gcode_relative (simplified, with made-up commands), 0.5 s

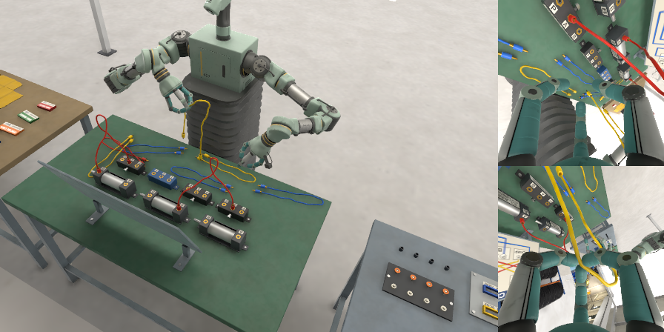R 414 62 385, 5 70 -71, -45 65 61, 7, tips 0 -12 132, 10 4 132, -10 6 132. L 431 334 241, 18 -51 -84, 96 -10 27, 41, tips 0 28 146, 25 -14 147, -25 -15 146. Base. Camera 1336 753 1234, -64 -28 -71, -45 89 6

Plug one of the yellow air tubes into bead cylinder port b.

T1 G91 G1 X0.1 Y0.7 Z-0.1 A0.0 B0.0 C0.0 S0.0
T2 G91 G1 X0.1 Y0.6 Z-0.3 A0.0 B0.0 C0.0 S40.2
M100 (base) 1.4 110.0 -0.1
